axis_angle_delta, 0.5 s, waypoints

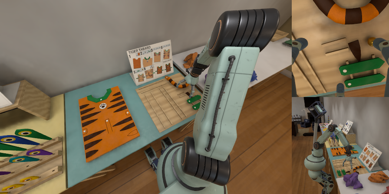R 325 -348 86, 1 0 -100, -74 -67 -1, 130, tips 0 -73 147, 63 36 147, -63 36 147. Base. Head -28 55. Camera 39 176 692, 50 -27 -82, -47 -88 0

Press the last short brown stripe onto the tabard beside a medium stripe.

position: -0.7 -2.1 -0.3; rotation: -0.01 0.01 -1.00 16.7; gripper: 9.3; thumb: 0.0 1.4 -0.1; index: -1.9 -1.1 -0.1; middle: 1.9 -1.1 -0.1
